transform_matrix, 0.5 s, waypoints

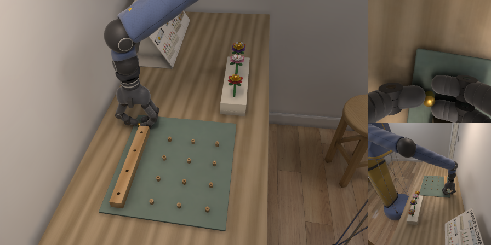R 925 -84 11, -1 0 -100, -95 -30 1, 6, tips 0 -16 159, 15 11 160, -15 13 161. Base. Camera 427 575 817, 31 -63 -71, -92 -38 -6
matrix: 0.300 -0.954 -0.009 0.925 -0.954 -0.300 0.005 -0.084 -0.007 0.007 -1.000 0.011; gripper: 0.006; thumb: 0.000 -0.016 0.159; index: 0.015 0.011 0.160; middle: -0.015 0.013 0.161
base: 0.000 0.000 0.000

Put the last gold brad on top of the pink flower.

matrix: 0.300 -0.954 -0.009 0.925 -0.954 -0.300 0.005 -0.084 -0.007 0.007 -1.000 0.018; gripper: 0.003; thumb: 0.000 -0.015 0.158; index: 0.015 0.010 0.159; middle: -0.015 0.011 0.160
